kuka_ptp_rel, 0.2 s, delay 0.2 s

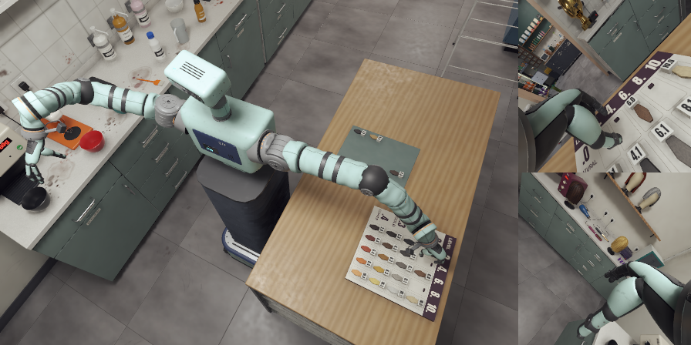R joints 101 88 -54 95 133 -115 71, 442 -343 1429, 0 0 -100, 100 0 0, 81, tips 13 -10 103, 18 89 104, 3 90 105. L joints -3 104 -90 65 50 8 128, 15 829 951, 3 -5 -100, -1 -100 5, 24, tips 13 -14 105, 13 -65 105, 5 -36 61. Torso joints 374. Base. Camera 529 557 2213, -39 -33 -86, -48 87 -12

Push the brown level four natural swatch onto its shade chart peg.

R: PTP_REL {A1 0.01, A2 0.15, A3 0.03, A4 0.14, A5 0.08, A6 0.00, A7 0.03}
L: PTP_REL {A1 -4.87, A2 1.06, A3 -2.99, A4 5.87, A5 13.70, A6 9.62, A7 -16.85}
L: GRIP(24.6)
